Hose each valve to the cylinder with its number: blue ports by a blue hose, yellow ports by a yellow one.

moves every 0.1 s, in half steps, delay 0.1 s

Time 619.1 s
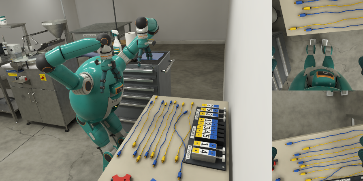C525 R460609506500600500547500588126t500425646i512574647m488574647e389568493 L507602572500600499453500412126t500575645i512426647m488426647e525563642

hold
R498492501e495486511 L498492501e507506495
R497476502499500498500e485456530 L497474502499500498500e515506487
R497456502498500497500e477426548 L495456503e515498482
R497444502498500497500e477412558 L495444503499500498500e507486483
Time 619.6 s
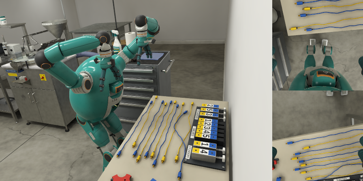C525 R460605506501600499547500588126t500425646i512574647m488574647e388564496 L507597572501600499453499412126t500575645i512426647m488426647e527563641

R497444502e485412559 L497446502499500498500e500482486
R498452501e490418556 L498454501e493478490
R502462499e497430541 L502464499e491480491
R505478497501500502500e505444521 L508480497501500502500e493488493
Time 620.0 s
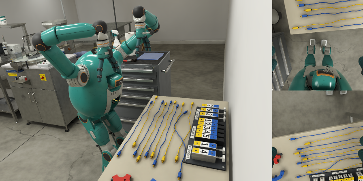C525 R459593507501600499547500588126t500425646i512574647m488574647e384545509 L506586573502600498453499412126t500575645i512426647m488426647e527559638

R509498496502500503500e513464505 L511500495502500503500e497504492
R509508496 L508510494502500503500e503512493
R505508497 Le504510492
L500498500
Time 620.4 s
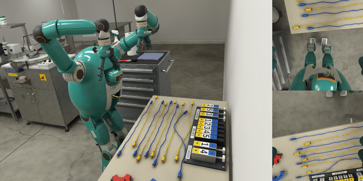C525 R461593506499600500547500588126t500425646i512574647m488574647e386536512 L507586572500600499453499412126t500575645i512426647m488426647e526559637

hold
hold
B501498501
B503494502
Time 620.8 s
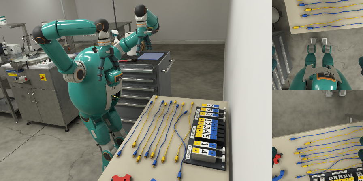C525 R460593506500600500547500588126t500425646i512574647m488574647e386537511 L507585572500600499453499412126t500575645i512426647m488426647e526559637

B505488504
B507483506
B509478508
B511474509
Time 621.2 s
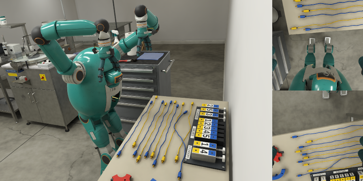C525 R461593502500600500546500589126t500425646i512574647m488574647e387537506 L507585568500600499454499411126t500575645i512426647m488426647e525559633

B512471510
B514468511
B515466512
B515465512
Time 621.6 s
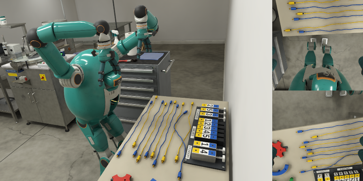C525 R464592487500600500543500590126t500425646i512574647m488574647e389537491 L507585556500600499457499410126t500575645i512426647m488426647e523559623

B515464513
B516464513
B515465513
B514466512
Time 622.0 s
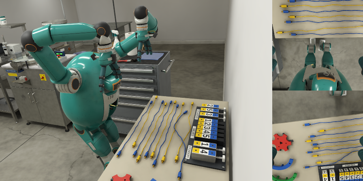C525 R467592472500600500540500592126t500425646i512574647m488574647e392537473 L508585542500600499461499408126t500575645i512426647m488426647e522559610

B513469511
B512473509
B510477508
B508481507
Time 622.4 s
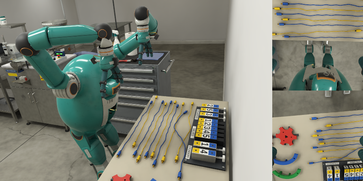C525 R470593460500600500537500593126t500425646i512574647m488574647e395537457 L509585531500600499463499407126t500575645i512426647m488426647e520559598

B506485505
B504490503
hold
hold
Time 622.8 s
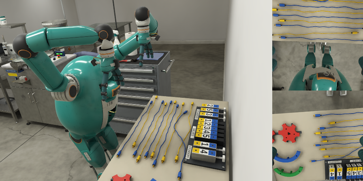C525 R471593453500600500536500593126t500425646i512574647m488574647e397537450 L509585525500600499465499406126t500575645i512426647m488426647e520559592

hold
hold
hold
hold
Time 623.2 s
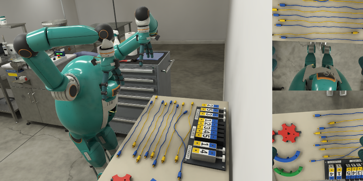C525 R471592454500600500536500593126t500425646i512574647m488574647e397537450 L509585526500600499465499406126t500575645i512426647m488426647e520559592

E508511
E521528
E531540
E527535
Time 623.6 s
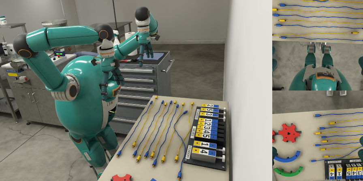C525 R471592454500600500536500593126t500425646i512574647m488574647e397537450 L509585526500600499465499406126t500575645i512426647m488426647e520559592

hold
hold
hold
hold
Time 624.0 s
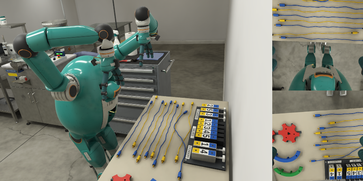C525 R471592454500600500536500593126t500425646i512574647m488574647e397537450 L509585525500600499465499406126t500575645i512426647m488426647e520559592

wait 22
L497502499501500502500
L491504499500500504500
L487506499499500509500
L482508498499500513500e501500502
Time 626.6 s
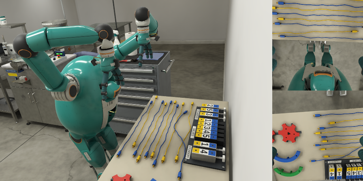C525 R471592454500600500536500593126t500425646i512574647m488574647e397537450 L508586525498600499465498406126t500575645i512426647m488426647e520560592

L477510496497502516500e500498506
L473510495498502518500e500500506
L466512496498500522500e503504503
L459508494497498527500e502502506
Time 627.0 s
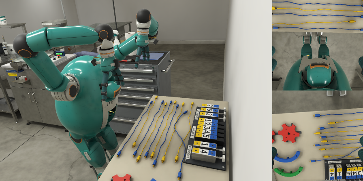C525 R471592454500600500536500593126t500425646i512574647m488574647e397537450 L502588525485599498465493407126t500575645i512426647m488426647e520560593

L457510495499498530500e505508507
L453504494499496532500e505508507
L449502494499494537500e505508509
L446500493500492540500e505508509
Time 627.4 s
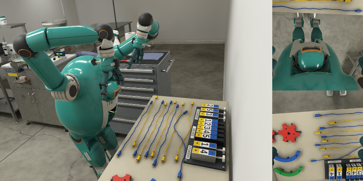C525 R471592454500600500536500593126t500425646i512574647m488574647e397537450 L492589523463593496470484406126t500575645i512426647m488426647e521561595

L443490491499490543500e504508511
L443484489501488549500e506510511
L446476488504486552500e506510511
L452470486505482554500e507512512
